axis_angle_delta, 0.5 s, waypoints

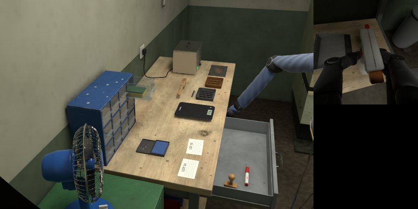R 761 -821 447, 69 -19 -70, -26 -97 0, 20, tips 0 -22 176, 15 19 178, -15 22 178. Camera 543 1360 1835, 25 -84 -48, -96 -28 -1

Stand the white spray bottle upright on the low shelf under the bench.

position: -0.1 0.1 -0.1; gripper: 0.5; thumb: 0.0 2.3 -1.0; index: 0.0 -1.8 -0.7; middle: 0.0 -1.9 -0.7
